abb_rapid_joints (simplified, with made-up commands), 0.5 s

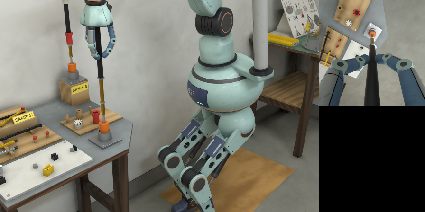R joints -20 27 63 -4 81 -85, 534 179 306, 0 -2 -100, -26 97 -2, 11, tips 0 -13 147, 13 7 146, -11 7 146. Torso joints 196. Camera 934 1225 669, -45 -78 -44, -86 50 0
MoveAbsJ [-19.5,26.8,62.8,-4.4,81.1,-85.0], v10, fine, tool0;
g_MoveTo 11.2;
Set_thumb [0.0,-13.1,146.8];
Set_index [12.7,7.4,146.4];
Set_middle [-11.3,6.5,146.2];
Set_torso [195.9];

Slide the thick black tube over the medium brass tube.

MoveAbsJ [-19.1,28.6,71.7,-4.6,70.4,-84.6], v150, fine, tool0;
g_MoveTo 0.0;
Set_thumb [0.0,-3.8,142.3];
Set_index [0.5,-1.2,139.4];
Set_middle [-0.4,0.0,139.9];
